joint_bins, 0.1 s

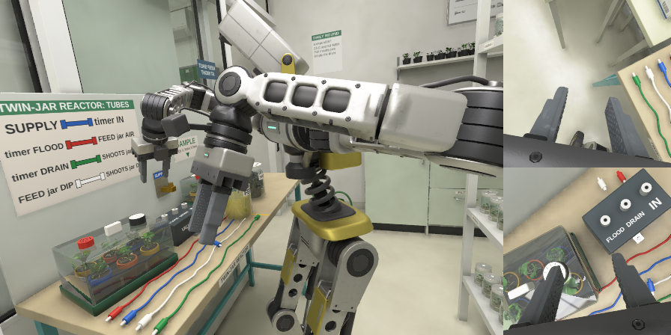R joints 116 8 -105 88 -83 100 136, 460 -57 253, 22 -40 -89, -88 -48 0, 53. L joints 90 94 -70 136 -97 91 56, 346 370 245, 40 12 -91, 27 -96 -1, 42. Torso joints 440. Base. Camera 341 746 408, -20 -96 -21, -97 23 -10

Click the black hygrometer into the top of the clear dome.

done
